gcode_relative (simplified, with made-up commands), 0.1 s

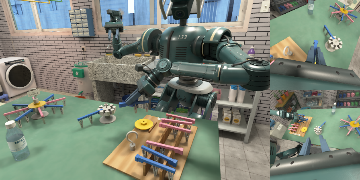R 310 -289 391, 56 56 -61, 71 -71 0, 30. L 498 60 158, 61 -44 -66, -59 -81 0, 9. Base. Camera 896 559 462, -61 -70 -37, -74 67 -4

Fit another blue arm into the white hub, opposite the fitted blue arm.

T2 G91 G1 X-4.1 Y-21.3 Z-0.3 A-0.3 B0.1 C3.4 S0.0
